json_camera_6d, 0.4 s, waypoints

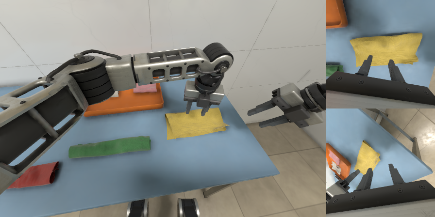R 310 32 410, -43 41 80, 72 69 4, 46. L 121 11 468, -3 62 78, 99 14 -7, 46. Base. Head 0 49. Camera 442, 0 -66 -75
{"right": {"position": [0.310, 0.032, 0.410], "rotation": [0.537, -0.598, 0.594, 0.725, 0.688, 0.037], "gripper": 0.046}, "left": {"position": [0.121, 0.011, 0.468], "rotation": [0.157, -0.773, 0.615, 0.987, 0.141, -0.074], "gripper": 0.046}, "base": [0.000, 0.000, 0.000], "head": [0.000, 0.849]}

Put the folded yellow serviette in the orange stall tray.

{"right": {"position": [0.314, 0.032, 0.407], "rotation": [0.393, -0.687, 0.611, 0.771, 0.608, 0.188], "gripper": 0.046}, "left": {"position": [0.136, 0.014, 0.485], "rotation": [-0.086, -0.748, 0.658, 0.996, -0.061, 0.060], "gripper": 0.046}, "base": [0.000, 0.000, 0.000], "head": [-0.001, 0.850]}
